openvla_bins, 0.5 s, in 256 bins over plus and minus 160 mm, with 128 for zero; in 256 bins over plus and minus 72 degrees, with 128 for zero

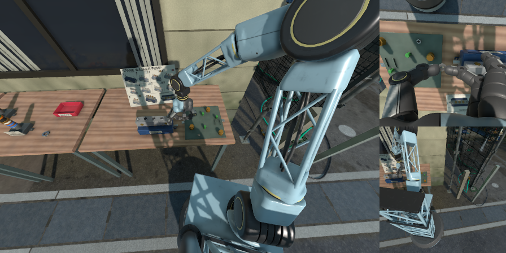R -38 -50 809, 0 58 82, -100 4 -3, 9, tips 0 -18 158, 30 96 176, 0 14 160, -30 102 174. Base. Camera 1625, 0 -57 -82

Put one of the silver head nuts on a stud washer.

61 100 138 128 164 178 0 128 128 128 128 128 128 128 128 128 128 128 128 128 128 128
